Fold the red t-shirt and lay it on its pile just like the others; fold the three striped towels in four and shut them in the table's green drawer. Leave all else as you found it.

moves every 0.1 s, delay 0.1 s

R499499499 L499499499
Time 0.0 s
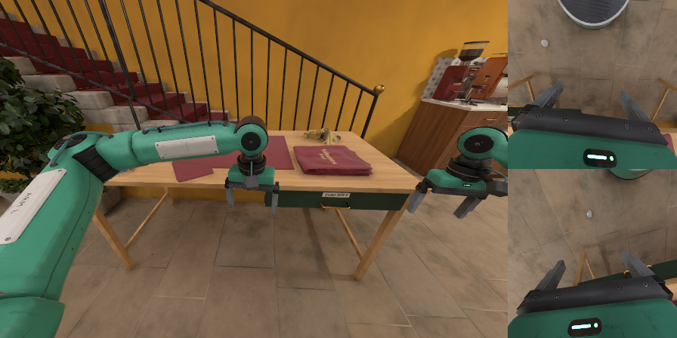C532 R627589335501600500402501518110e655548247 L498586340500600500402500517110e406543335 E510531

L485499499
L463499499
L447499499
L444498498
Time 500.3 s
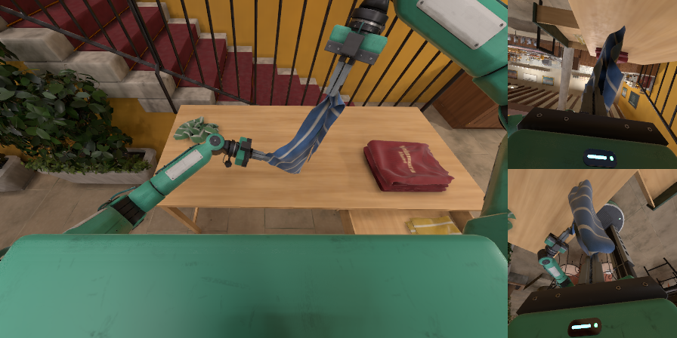C558 R548568350478593472580500440002e628545308 L512639351595530490510500599002e395627290 E500557

R497510495504492498500e499499501 L470485494501499515500
R497511495504492498500 L472482495501499515500
R497513495504493498500 L474482494501499516500
R497513496504493499500 L474482494501499515500
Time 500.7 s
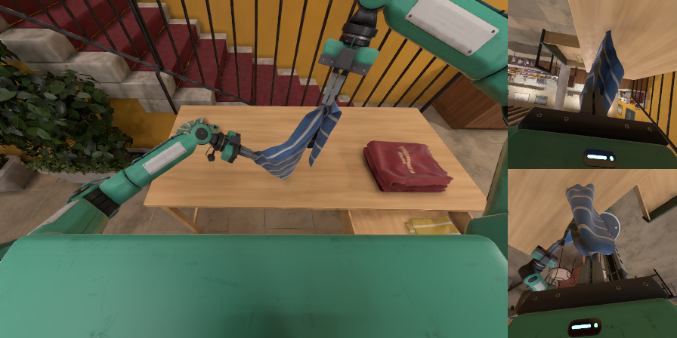C558 R548573348485596474587500450002e629544309 L500633350586551493508500600002e382615293 E500557

R497513495504492499500 L473482494500499515500
R496512495504492498500 L472482494500499515500
R496512495504492498500 L472481494501499515500
R496513495503492498500 L472481494501499515500
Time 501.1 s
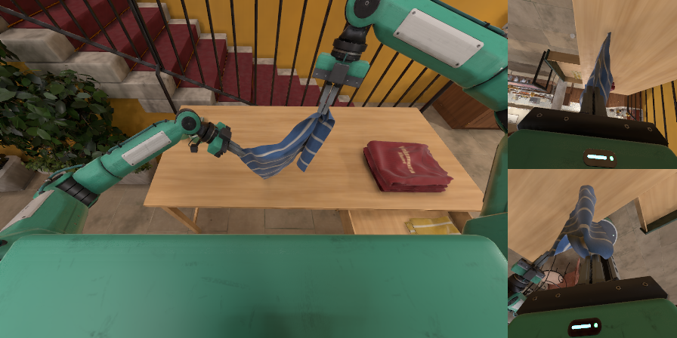C558 R546579347490597479592501460002e628546309 L488625348572569496505501600002e373603296 E500557

R497513495503492498500 L473481494501499516500
R497513495504492499500 L473481494501499516500
R496514494505492499500 L474482494501499515500
R496515493506492499500 L476483493500499515500
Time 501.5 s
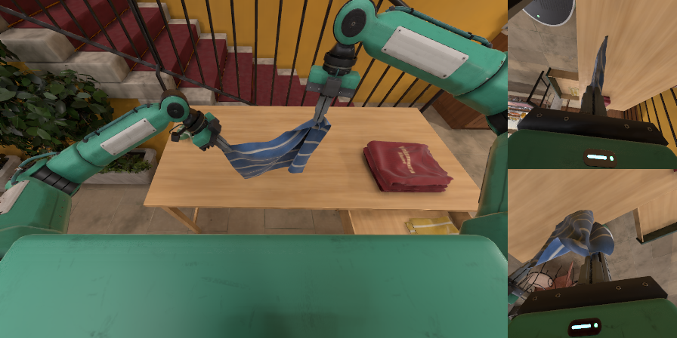C558 R545585345495598483596500472002e628549310 L476617345554584498503500600002e369592299 E500557

R496516493506492499500 L476483493500499516500
R497516493506492499500 L476482493500499516500
R497516493506491499500e501503499 L476482493500499516500
R496516493506491500500 L476482493500499516500e499477509
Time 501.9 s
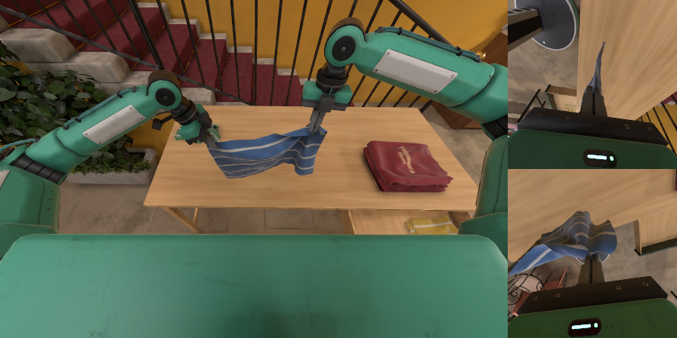C558 R543592343498600491599500484002e628552310 L465609343534594499502500600002e367583302 E500557

R495516493505491499500 L476482494500499516500
R496514493505492499500 L478483494500499515500
R497509496503495500500 L487490495500500509500
R499502498 L496496497500500503500
